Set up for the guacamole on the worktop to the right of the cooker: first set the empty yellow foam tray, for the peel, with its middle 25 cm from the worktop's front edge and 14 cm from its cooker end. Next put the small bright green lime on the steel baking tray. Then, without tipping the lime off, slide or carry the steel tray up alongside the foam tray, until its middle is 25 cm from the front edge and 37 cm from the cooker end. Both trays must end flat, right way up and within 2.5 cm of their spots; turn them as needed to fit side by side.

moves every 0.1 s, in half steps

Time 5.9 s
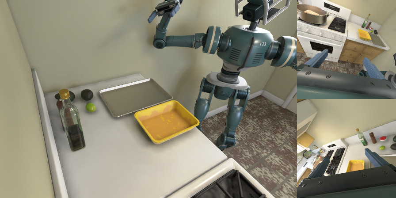C537 R516550467461531413423540549110e528602544 L738595423418543462454491588110e784625497

R500500500500500500495
R502514496
R504534493501500498486
R508562486504500497500
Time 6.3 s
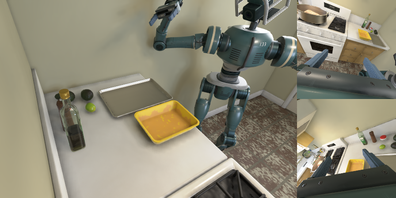C537 R517555466461531413423541549096e528605543 L738595423418543462454491588110e784625497

R511586479504502497489
R513600475505502496500
R512606473507502495489
R512608470510502494500
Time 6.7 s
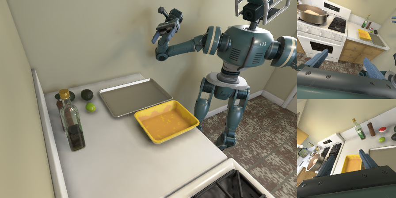C537 R520577461461537416425541552076e533622540 L738595423418543462454491588110e784625497

R513608468511504492490
R512606470513506489500
R511606467516506488492
R507606465517506486500
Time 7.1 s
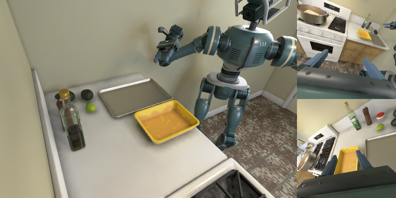C537 R522601453461548422431541560059e539634541 L738595423418543462454491588110e784625497

R508606464519506485493
R507606463522508485500
R507606463524508481493
R505604462525508479500
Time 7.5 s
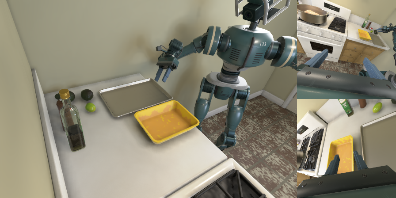C537 R524624445464565433440538570045e540636541 L738595423418543462454491588110e784625497

R506602460527510480495
R507592463526510482500
R504576471522508485500
R504556480516506488500
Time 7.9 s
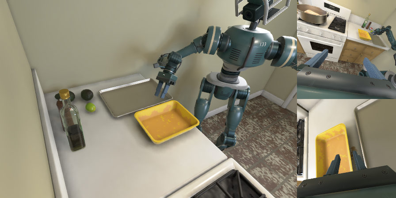C537 R525643438469580449449532580040e539635533 L738595423418543462454491588110e784625497

R503538486510504490500
R502520492
R502506496
hold
R500500500
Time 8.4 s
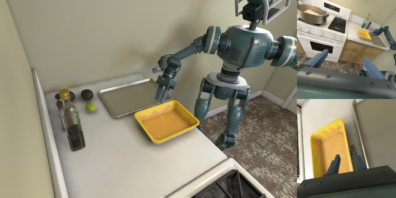C537 R525647436471583451451531582040e540636530 L738595423418543462454491588110e784625497

R500500500500500500497
R497508496
R494520490
R491532484
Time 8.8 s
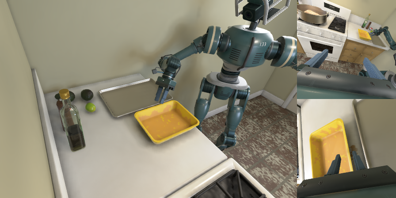C537 R524649435471583452451531582037e540636529 L738595423418543462454491588110e784625497

R488538480501500498496
R488538480
R488536480
R491530484
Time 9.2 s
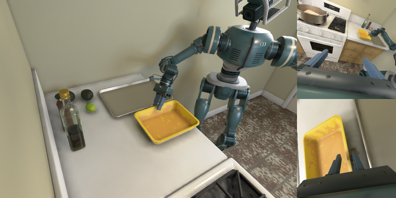C537 R522657431472583452452531582033e542638527 L738595423418543462454491588110e784625497

R494522490
R496510495
R498504499
hold
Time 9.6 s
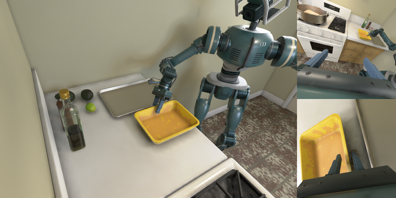C537 R521660430472583452452531582033e543639526 L738595423418543462454491588110e784625497

R501500498500500500473
hold
R500500500
hold
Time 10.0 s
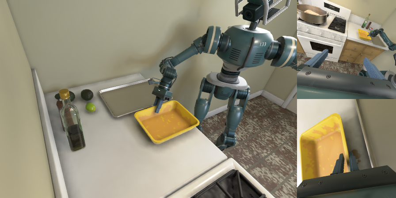C537 R521660429472583452452531582012e543639526 L738595423418543462454491588110e784625497

hold
hold
R499498497
R499488490
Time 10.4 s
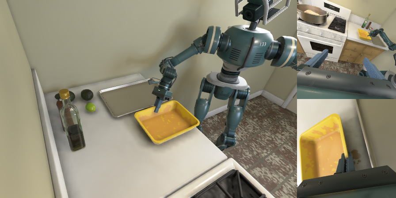C537 R521660429472583452452531582004e543639526 L738595423418543462454491588110e784625497

R498478483500500500496
R499472477
R499472477
R499476481500500500509
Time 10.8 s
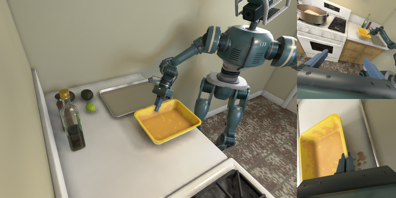C537 R521654424472583452452531582003e542637520 L738595423418543462454491588110e784625497

R499486488500500500490
hold
R500498500499500502509
R500500500499500502490
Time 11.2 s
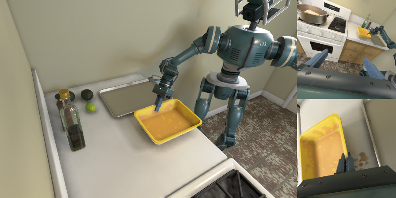C537 R521653423472583452451531582003e542637518 L738595423418543462454491588110e784625497

R500500500500500500500
R500500500501500498509
hold
hold
R499500497
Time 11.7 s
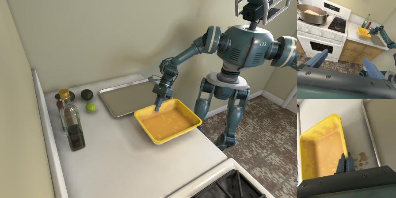C537 R521653423472583452452531582004e542637518 L738595423418543462454491588110e784625497

R498500478
R497500455
R495500429
R494500410
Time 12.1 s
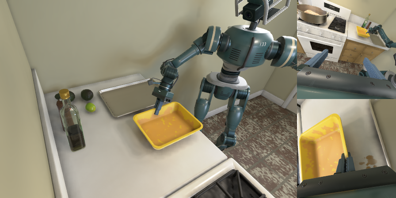C537 R520653414472584453452531582004e544636509 L738595423418543462454491588110e784625497

R493500399
R492500396e521458411
R495502409e513448425
R493506424e517454439
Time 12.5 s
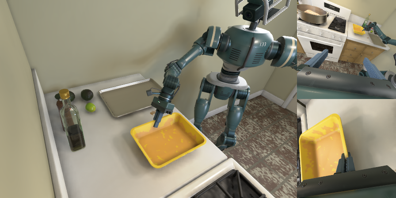C537 R518653393472584453452530582004e548627490 L738595423418543462454491588110e784625497

R496516444e517468455
R498526462e513480471
R498528478e509492487
R498526487e507498492
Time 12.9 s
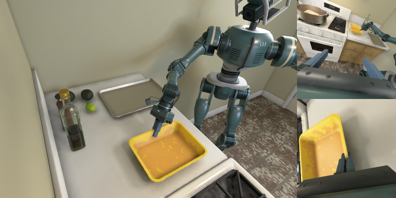C537 R518658384472583452451530582004e551622482 L738595423418543462454491588110e784625497

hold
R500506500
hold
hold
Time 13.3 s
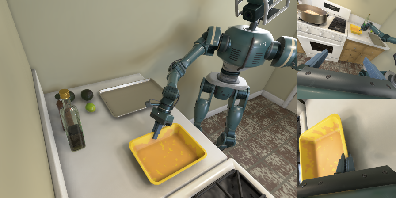C537 R518660383472583452451531582004e552622482 L738595423418543462454491588110e784625497

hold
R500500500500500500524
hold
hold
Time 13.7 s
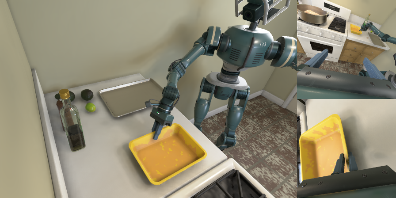C537 R518660383472583452451531582018e552622482 L738595423418543462454491588110e784625497

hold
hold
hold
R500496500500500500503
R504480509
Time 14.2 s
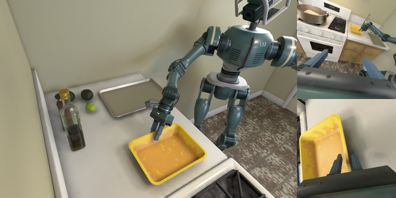C537 R518660383472583452451531582030e552622482 L738595423418543462454491588110e784625497

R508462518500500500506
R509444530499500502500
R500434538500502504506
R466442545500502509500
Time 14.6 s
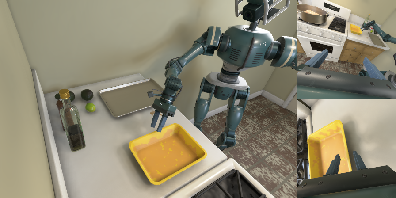C537 R519649389470582452451530582042e546622488 L738595423418543462454491588110e784625497

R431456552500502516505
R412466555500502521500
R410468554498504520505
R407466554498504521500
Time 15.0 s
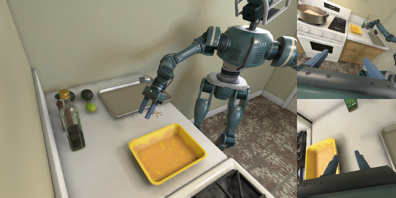C537 R502640401458577452449524583052e539619498 L738595423418543462454491588110e784625497

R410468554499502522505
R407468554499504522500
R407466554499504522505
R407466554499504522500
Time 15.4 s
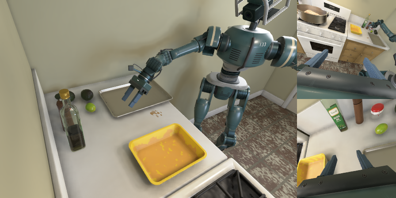C537 R482633413445569453448516584062e533615508 L738595423418543462454491588110e784625497

R407466554500504521505
R410466554498504520500
R410466554498504521505
R412468553499502522500
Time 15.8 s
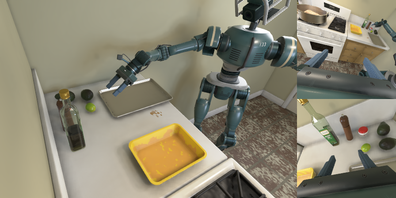C537 R462625424434559454448508585072e530611515 L738595423418543462454491588110e784625497

R413468551500502521503
R426472544499504518500
R440476536499504515500
R460484524499502511500
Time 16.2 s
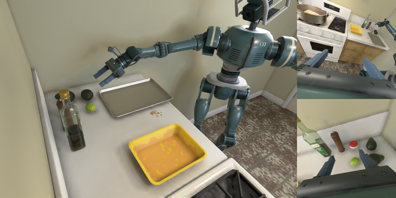C537 R446619434426549455449502586075e529608519 L738595423418543462454491588110e784625497

R474490515499500506500
R489496508
R496498503
hold
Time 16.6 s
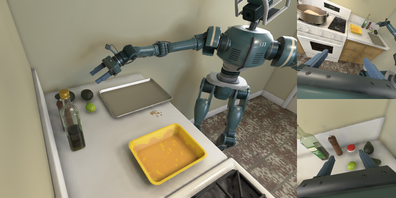C537 R442618436424547455449501586075e528608519 L738595423418543462454491588110e784625497

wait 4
R501502498
hold
hold
hold
